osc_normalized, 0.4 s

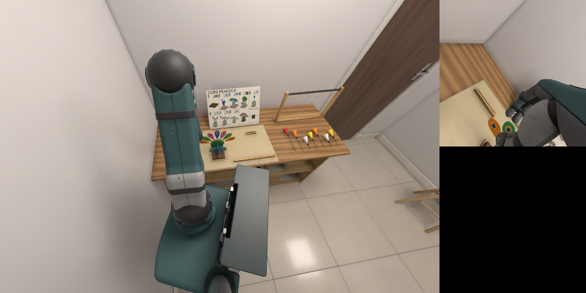R 204 -412 1012, -10 -15 -98, 48 -87 9, 28, tips 15 26 124, 21 68 125, 4 69 126. Base. Head -78 54. Camera -45 102 1718, 12 -57 -81, -98 -21 0

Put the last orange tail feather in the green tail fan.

done
